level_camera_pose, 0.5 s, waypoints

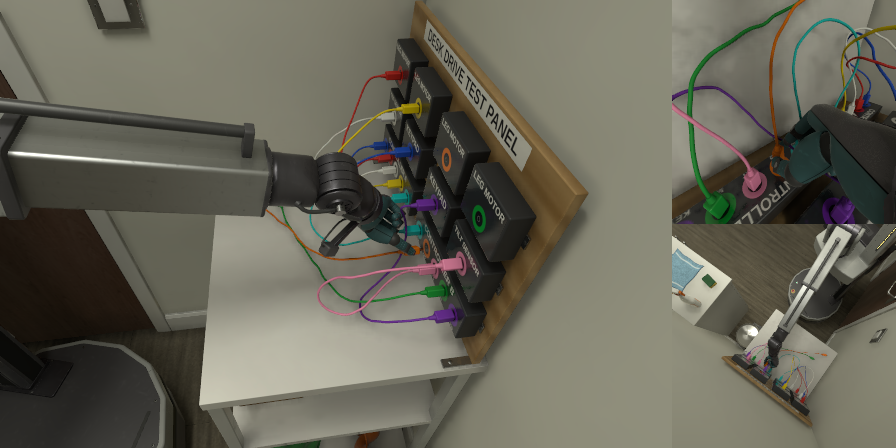R 141 554 473, 80 56 -21, -18 56 81, 0, tips 15 36 122, 16 62 122, 7 33 70, -8 29 65, -17 30 56. Base. Camera 644, 2 72 69, 100 -2 0
R535638368580556479482556581000t500500500i500500500m500500500r500500500l500500500 B500500500

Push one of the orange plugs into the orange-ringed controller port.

R536639369579557478482556581000t502516494i502486496r500500498l501500501
